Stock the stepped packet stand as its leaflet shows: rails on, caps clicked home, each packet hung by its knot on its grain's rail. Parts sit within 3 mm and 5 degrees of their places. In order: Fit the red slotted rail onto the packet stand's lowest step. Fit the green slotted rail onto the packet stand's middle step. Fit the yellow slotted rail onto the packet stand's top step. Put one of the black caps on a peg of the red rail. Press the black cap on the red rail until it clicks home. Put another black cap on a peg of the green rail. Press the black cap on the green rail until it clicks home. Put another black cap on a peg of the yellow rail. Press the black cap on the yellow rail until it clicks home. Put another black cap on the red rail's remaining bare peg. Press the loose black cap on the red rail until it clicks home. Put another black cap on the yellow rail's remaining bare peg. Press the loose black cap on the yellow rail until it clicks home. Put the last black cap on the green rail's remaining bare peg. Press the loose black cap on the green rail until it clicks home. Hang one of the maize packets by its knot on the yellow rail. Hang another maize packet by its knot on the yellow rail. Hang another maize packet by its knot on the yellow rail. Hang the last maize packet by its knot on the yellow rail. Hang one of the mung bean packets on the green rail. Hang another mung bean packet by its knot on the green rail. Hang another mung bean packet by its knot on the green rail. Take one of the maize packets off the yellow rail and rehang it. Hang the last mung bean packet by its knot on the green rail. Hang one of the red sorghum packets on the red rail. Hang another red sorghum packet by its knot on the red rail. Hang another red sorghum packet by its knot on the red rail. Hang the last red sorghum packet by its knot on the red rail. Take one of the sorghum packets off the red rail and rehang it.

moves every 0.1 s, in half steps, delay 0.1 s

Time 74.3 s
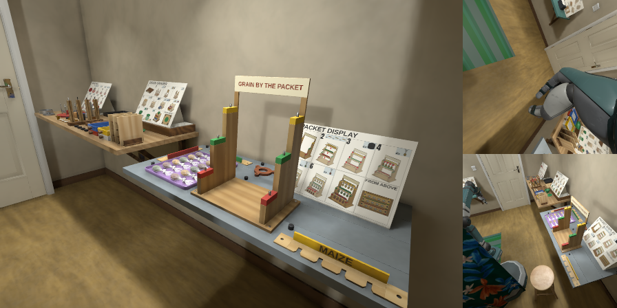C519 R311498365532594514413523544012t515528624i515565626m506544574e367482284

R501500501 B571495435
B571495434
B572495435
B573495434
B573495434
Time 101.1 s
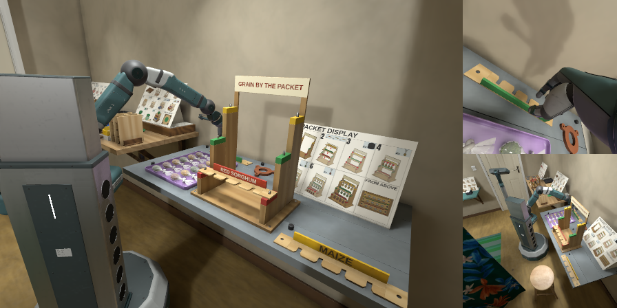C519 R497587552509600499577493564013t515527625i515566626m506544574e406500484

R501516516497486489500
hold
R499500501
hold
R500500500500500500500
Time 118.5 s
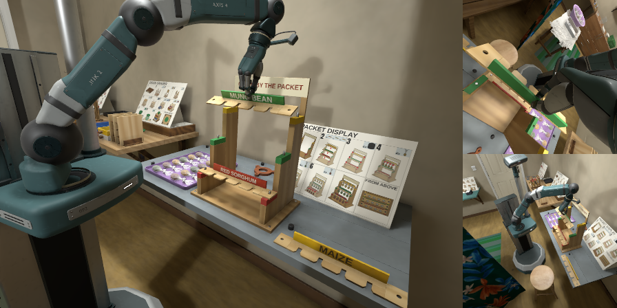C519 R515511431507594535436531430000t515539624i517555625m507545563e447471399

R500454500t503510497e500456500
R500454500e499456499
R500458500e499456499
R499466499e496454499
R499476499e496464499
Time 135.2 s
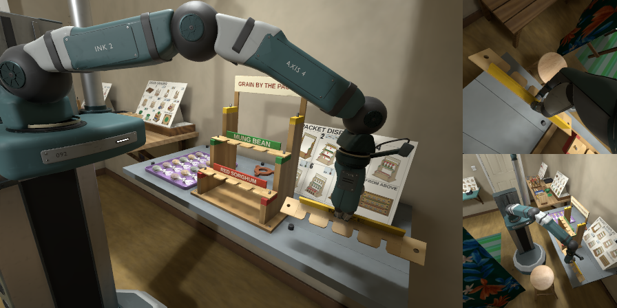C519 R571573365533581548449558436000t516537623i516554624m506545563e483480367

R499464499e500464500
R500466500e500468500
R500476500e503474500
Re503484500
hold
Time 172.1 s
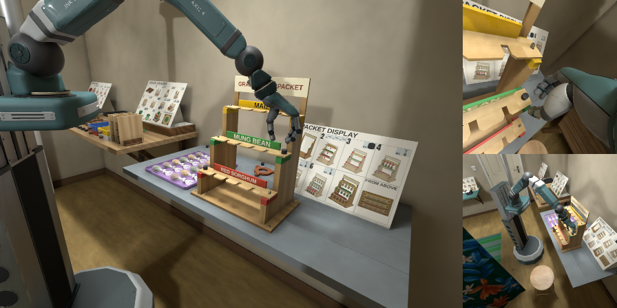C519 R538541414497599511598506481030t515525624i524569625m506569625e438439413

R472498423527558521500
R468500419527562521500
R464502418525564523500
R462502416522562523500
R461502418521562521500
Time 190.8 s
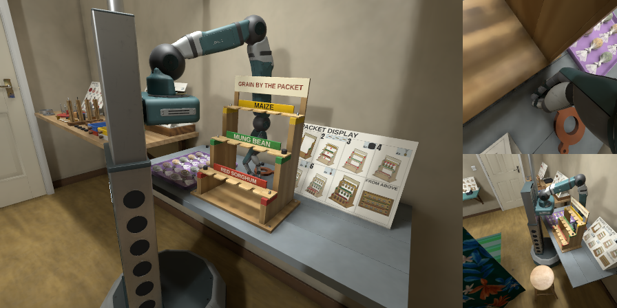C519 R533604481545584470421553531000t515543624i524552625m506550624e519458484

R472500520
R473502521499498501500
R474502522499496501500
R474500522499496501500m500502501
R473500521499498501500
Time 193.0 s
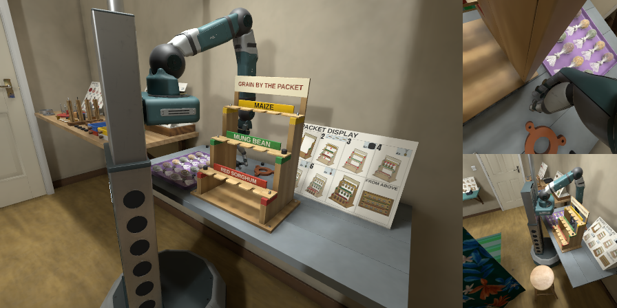C519 R518595493544584468419553525014t515528627i524571629m505541609e507450496

Rt501473495i495520495
Ri497508497
Rm500501498
hold
hold
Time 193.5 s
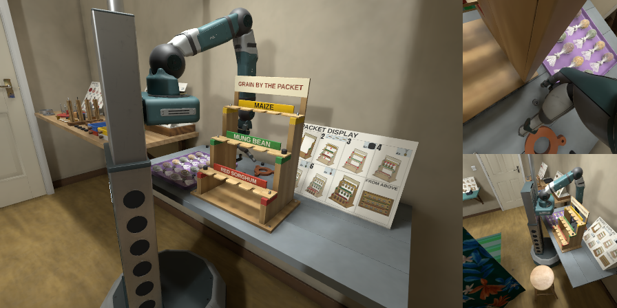C519 R518595493544584468419553525069t515488623i516602625m506543575e507450497

hold
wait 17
R507490516499502501500t500506501i500498500
R511480534497504500500t500518501i500489500
R502470559497506497500t500517501
R484464581499510493500t500514501
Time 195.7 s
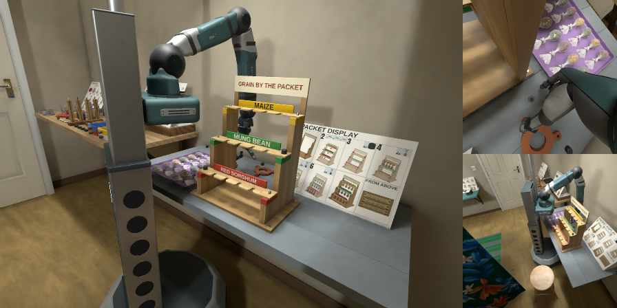C519 R519593498544583466419553526056t515498624i516594627m506544574e505449498

R458468592504514487500t500514500i500492499
R433478589509516483500t500514500i500488500
R420482584514518483500t500513500i500487500
R416482580520520483500t500510500i500488500
R419484572521518487500t500498500i500499500
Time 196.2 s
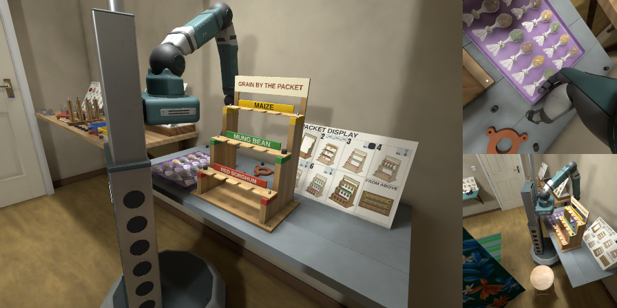C519 R504585523549580465431560541028t515518624i516578625m506544574e487443509

R428484563521514490500t500504499i500494499m500500499
R443488548518512493500t500502500i500496500m501500500
R459492532514508497500
R477496514507504499500t500503500i500497500m500500501
Rt500507499i500493499m500500499
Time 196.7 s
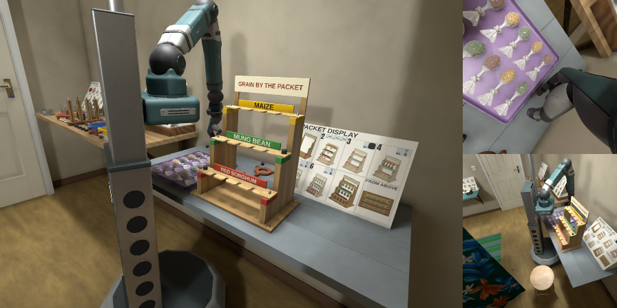C519 R489582536551582472441556557021t515522624i516572625m507544574e472438513

R499500501t499500500i499500500m499500500
Rt500507499i500493499m500500499
Rt500498501i500502501m500500501
hold
B498500498
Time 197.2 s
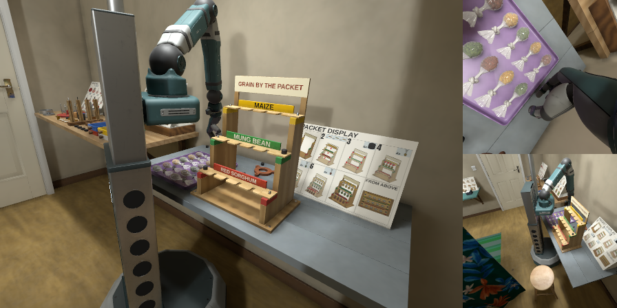C519 R488582537551582473441556558014t515527624i516568625m506543574e472438513

Rt500498500 B493500491
B485500480
B477501469
B470501459
B463502451
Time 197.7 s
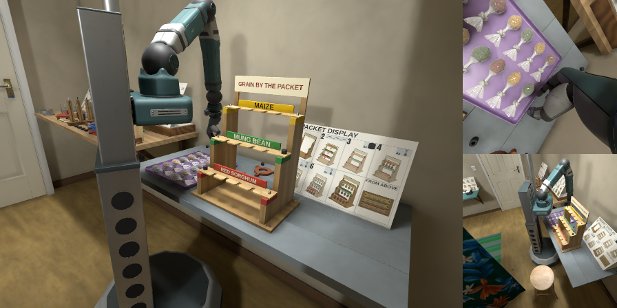C519 R488582529549582469445556562018t515524624i516570626m506543574e470438508

R501500499 B456502443
B451503437
B447503431
B443504427
B441504424
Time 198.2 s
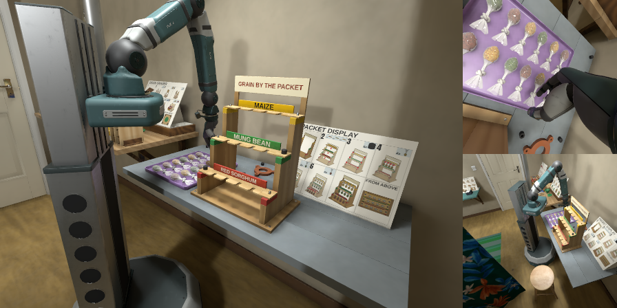C519 R483582504540582459461556573018t515524624i516570626m506543574e461438489

R499498499 B439505421
B439505421
B440504424
B442504427
B445504428
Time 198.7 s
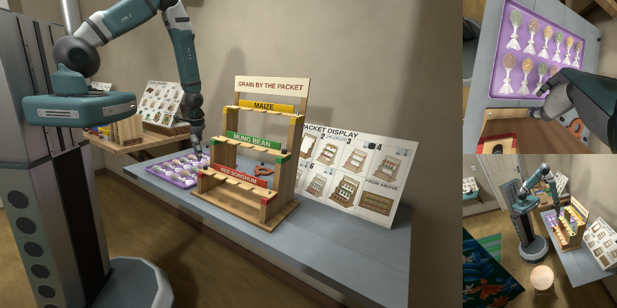C519 R468582475526582449484556581018t515524624i516570626m506543574e443438467

B449504433
B454503441
B459503449
B465502456
B472502466
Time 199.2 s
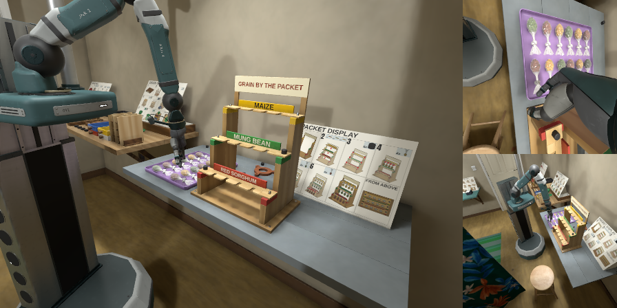C519 R450582456514582444504556583018t515524624i516570626m506543574e423438453

R501502501 B480501476
B488501486
R501500501
hold
hold
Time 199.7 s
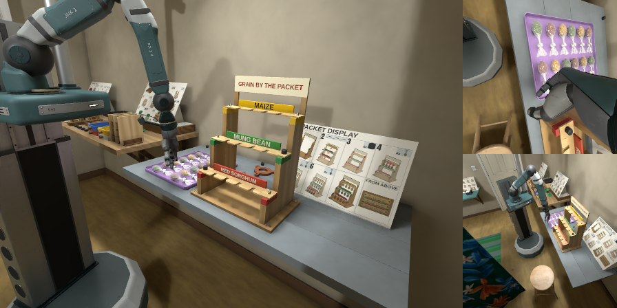C519 R444582452510582443509556582018t515524624i516570626m506543574e416438451

hold
hold
hold
hold
hold
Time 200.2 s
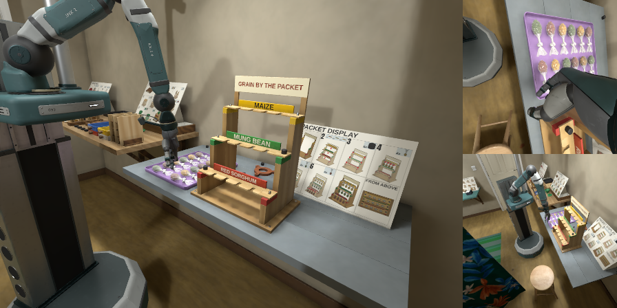C519 R445582452510582443509556582018t515524624i516570626m506543574e416438451

R501500501 B500500500
R513504510501500496500
R528510523504500490500
R546518538507502484500
R562522554510502479500
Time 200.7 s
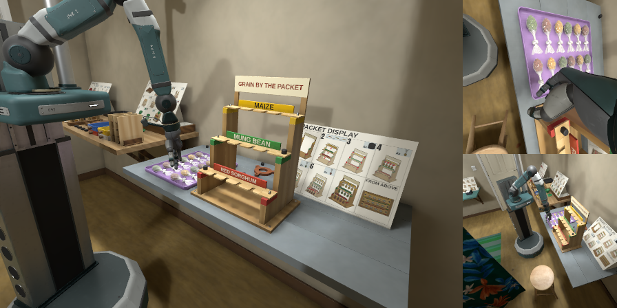C519 R449583455514582445512554583018t515524624i516570626m506543574e416439452

R575522564513502473500
R582522571516502470500
R587522574517502469500
R587520574517502469500
R587518571519502470500
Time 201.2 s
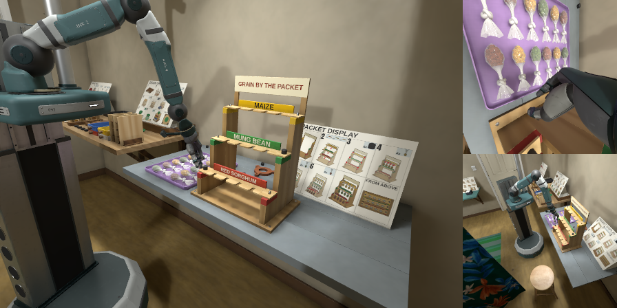C519 R472590473533583454526538589018t515524624i516570626m506543574e421450459

R590518571520502469500
R592518570521502468500
R590516566521502468500
R585514560520502469500
R575512553519502473500
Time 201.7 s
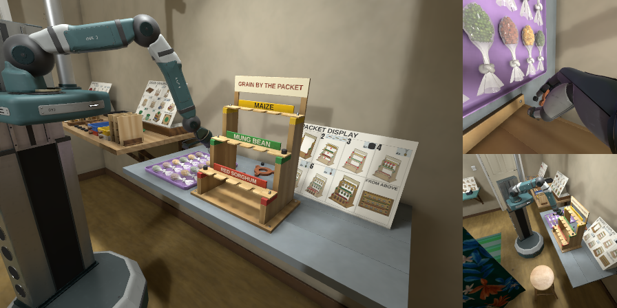C519 R498594491555577467536513592018t515524624i516570626m506543574e426466465

R558508541516502479500
R538504530510500485500
R518500516506500492500
hold
hold
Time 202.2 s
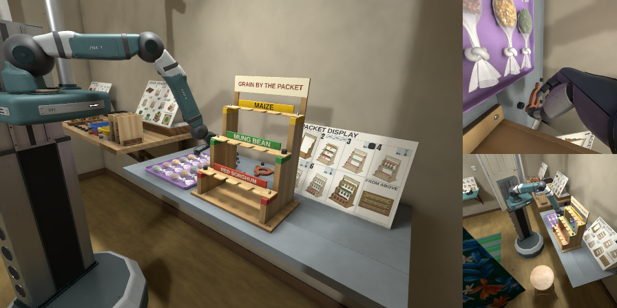C519 R510595499564572474538499592018t515524624i516570626m506543574e428478467

hold
hold
R513514496
R526530492500502497500
R533540490500502497500
R533544490499502499500
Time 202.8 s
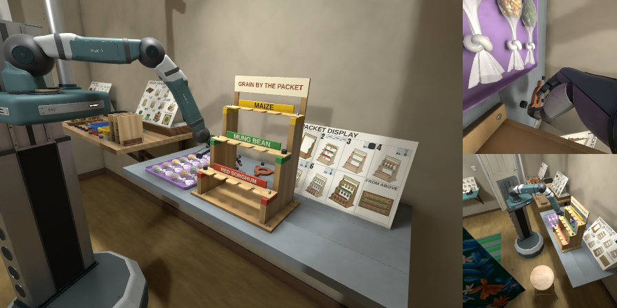C519 R514600498565571473539499592018t515524624i516570626m506543574e429483466

R526538492
R517526492499502499500
R507514496
hold
hold
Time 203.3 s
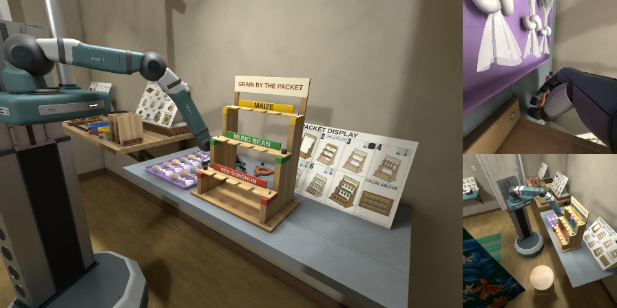C519 R519607496565570471541500591018t515524624i516570626m506543574e430494464

R500498500500500500500t500506500i499494500
hold
Ri500494500
R500500500t500505500i501493500
Rt500504500i501493500
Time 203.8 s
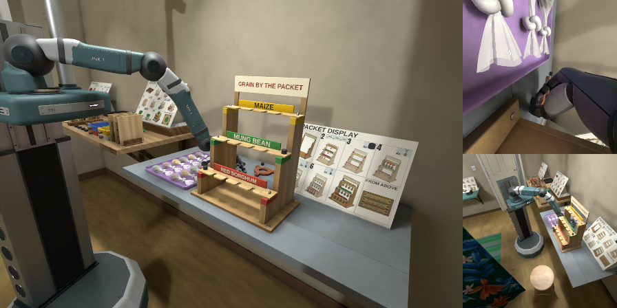C519 R519607496565570471540500591010t515529624i515564626m506543574e430494465

Rt500504500i501493500
Rt500501500i500497499
Rt500505499i500494498m500500499
Rt501509497i501491496m500500497
hold
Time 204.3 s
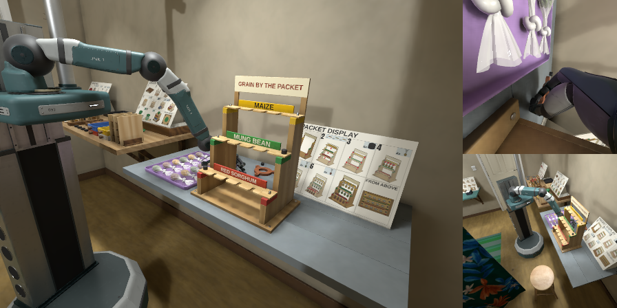C519 R519607496565570471540500591006t515531625i516559626m506544574e430494465

Rt501510497i502491497m500500497
Rt500509498m500500497
Ri501491498m500500497
Rm500500497
hold
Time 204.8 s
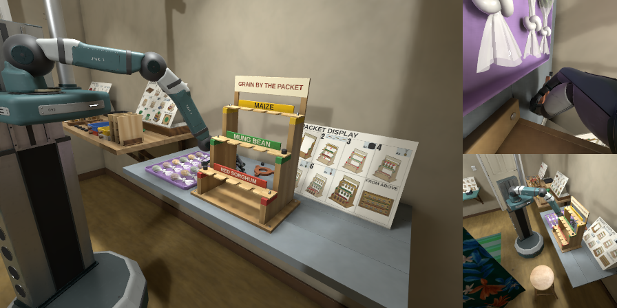C519 R519607496565570471540500591005t515532624i516559626m506544569e430494465

R500496500t501509498m500500497
R500480500
R496464501
R480460506499498504500m500500497
R459464510499498510500
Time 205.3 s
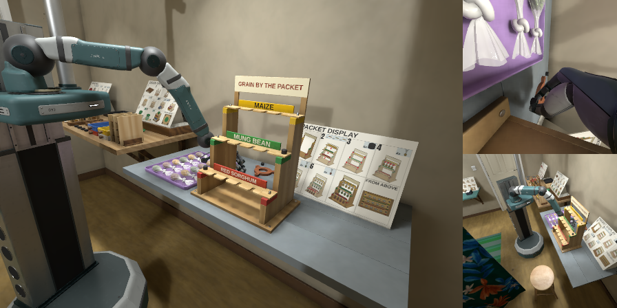C519 R518602496565571472540500592005t515532625i516559626m507544566e430490465

R432468514497496517500
R411470515496496521500m500501498
R395472508496496524500
R385472498493496527500
R384474482490496527500
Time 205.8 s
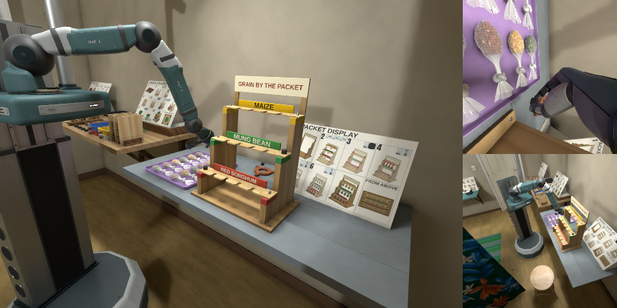C519 R495594500553580471536510593005t515532625i516559626m507545563e426470469

R387476468487498527500
R393478451486500528500
R400482439484500527500
R408484427483502528500
R417488416483502528500
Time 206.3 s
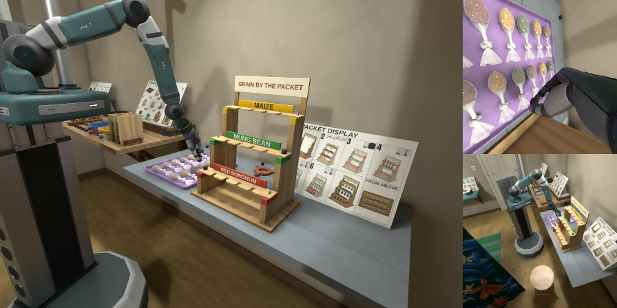C519 R465588488534586462530528591005t515532625i516559626m507545563e418451468

R427490406480502528500
R434490399481504530500
R441492395481504530500
R447492392483504531500
R454490388486504531500
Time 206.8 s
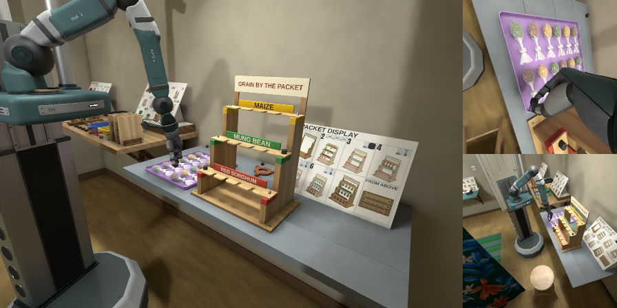C519 R445585462511584447522550584005t515532625i516559626m507545563e416441458

R458486384487506532500
R461478384491504531500
R461470387493504530500
R464452395498500527500
R471432405501496524500
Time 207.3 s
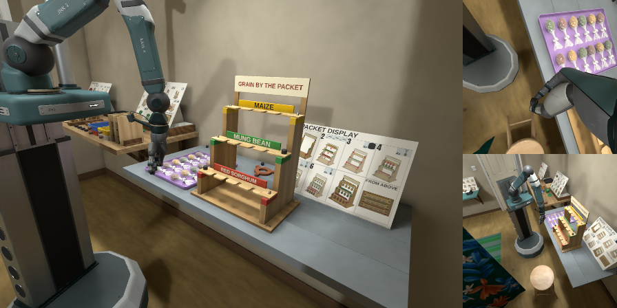C519 R432579432486579440509561579005t515532625i516559626m507545563e416436440

R486418418504486524500
R503412429508480526500
R517422435513478527500
R523438438514480528500
R520458452514486523500
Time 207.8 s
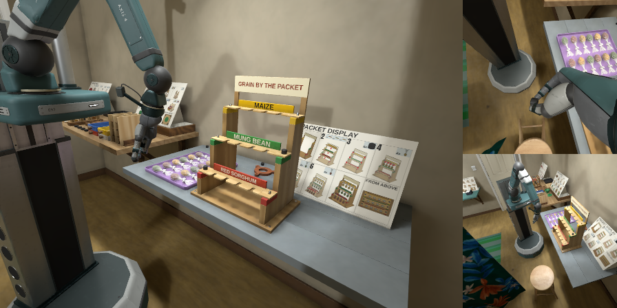C519 R431558409478580444483554583005t515532625i516559626m507545563e406425423

R514472469510490516500
R507486487
R503496500
hold
hold
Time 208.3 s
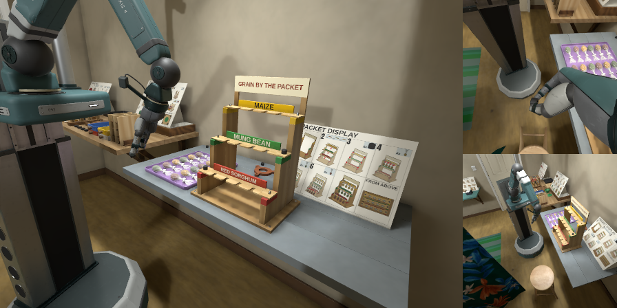C519 R433553403474581447473547584005t515532625i516559626m507545563e406427418

hold
hold
B497500503
B489500512
B477499525
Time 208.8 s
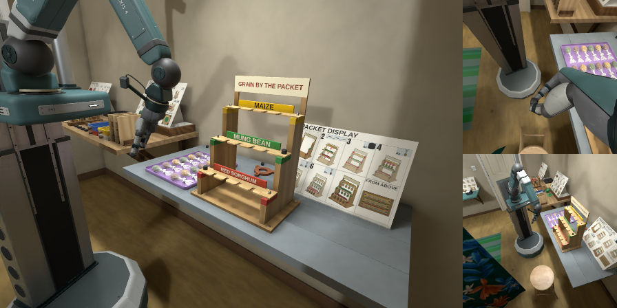C519 R432553404474581447473547584005t515532625i516559626m507545563e406427419

R497498503500500500500 B465499538
B454498548
B446497558
R497498503500498500500 B441496564
B437496565
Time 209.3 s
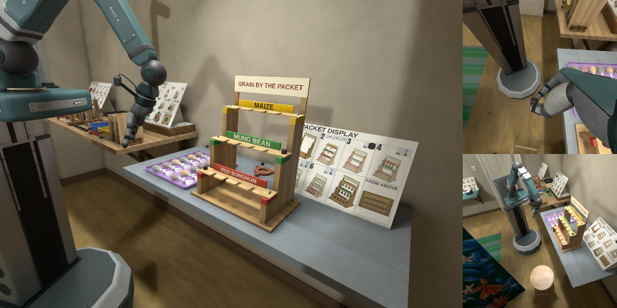C519 R415553428484581443458546578005t515532625i516559626m507545563e389427436

B436496565
B439496563
B443497559
B449497552
B458498544
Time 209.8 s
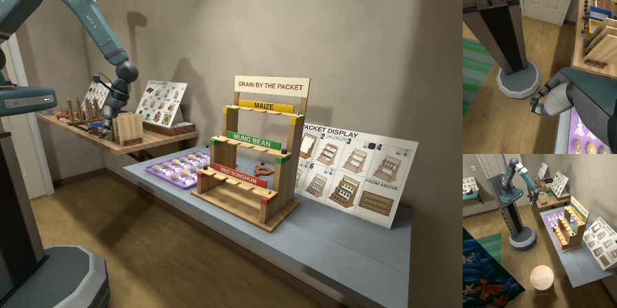C519 R382553456498581441440546566005t515532625i516559626m507545563e355427457

B469499531
R506502497 B481499518
B494499509
R504502496500502500500t502509497 B506500510
B516500523
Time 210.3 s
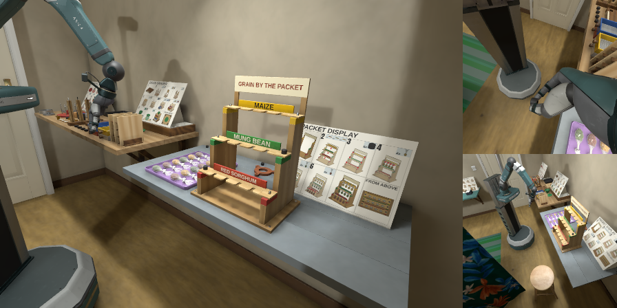C519 R370552463503581441435546560005t515532625i516559626m507545563e339427464

R501500501 B526500539
B536501552
B543502564
B547503570
B550503573
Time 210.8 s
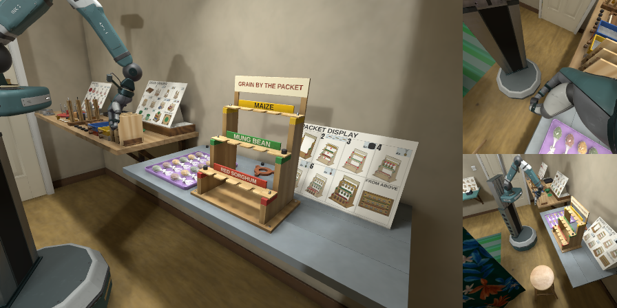C519 R383553484513581443426547549005t516532624i516559626m507545563e351427477

R499500501 B550503572
B548503569
B543503563
B536502553
B528502539
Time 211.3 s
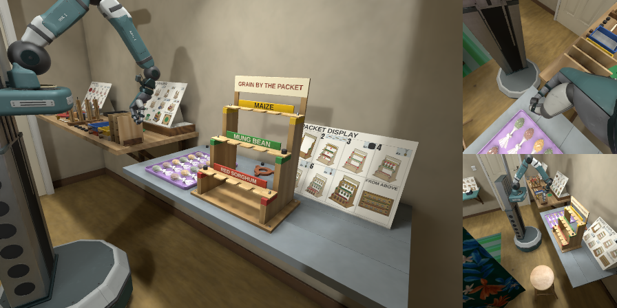C519 R395553517527581448416546528005t516532624i516559626m507545563e366427503

B518501525
R500500497
R501498496
hold
hold
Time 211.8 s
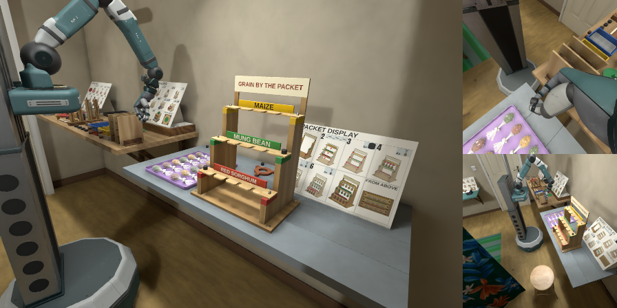C519 R396552525530581449415546523005t516532624i516559626m507545563e369427512

hold
Rt500508498
R499500499
hold
hold
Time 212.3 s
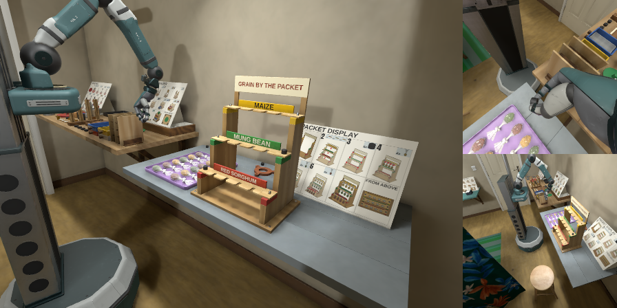C519 R396553525530581449415546523005t516532624i516559626m507545563e369427511

hold
R504514501497498506500
R513532504491496511500
R523556509487496518500
R527574510484494524500
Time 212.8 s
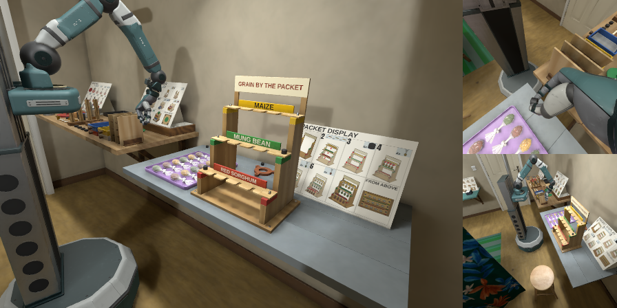C519 R398557526526580447411542520005t516532624i516559626m507545563e372431514

R531590511483492528500
R534602514481492532500
R531606514481492532500
R527606513484492532500
R520598511489492528500
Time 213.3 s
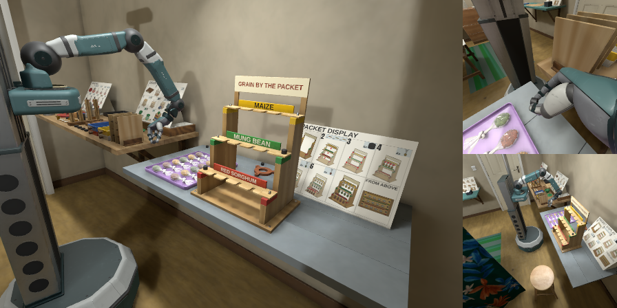C519 R406583528507575434402516509005t516532624i516559626m507545563e390466526

R511586511491494523500
R504562510494494514500
R501540507497496508500
R499518504
hold
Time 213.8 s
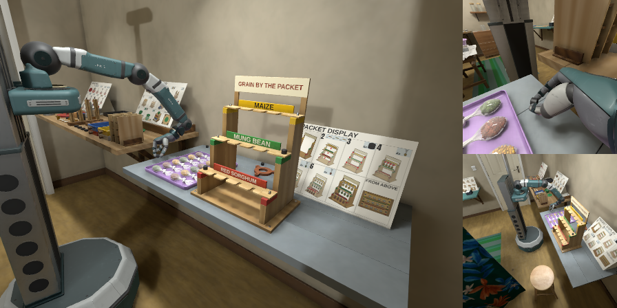C519 R408601530497571430400500503005t516532624i516559626m507545563e392501528

hold
hold
R501514501
R501528501t499506499i501493498
R501530501t500502499i501498499
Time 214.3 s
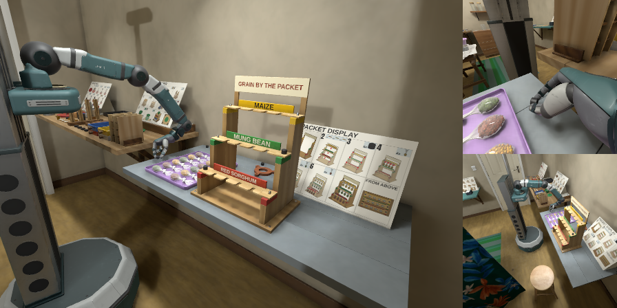C519 R408603530498571430400500503005t516532624i516559626m507545563e392503528

R501524501t500499500i500501500
R500514500t501497500i500503500
Rt501495500i499505500
Rt500490500i499512499m500499505
Rt499493500i499509499m500499504
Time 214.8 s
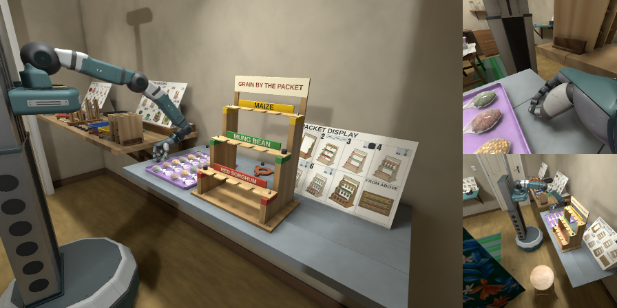C519 R409607530498571430400500503011t516528624i515563626m507545563e391510527

Rt500497500m500499508
Rt500501500i500501500m500500506
R501492504m500500506
R501476516499498501500m500499503
R510458521497502494500i500499500m500500502
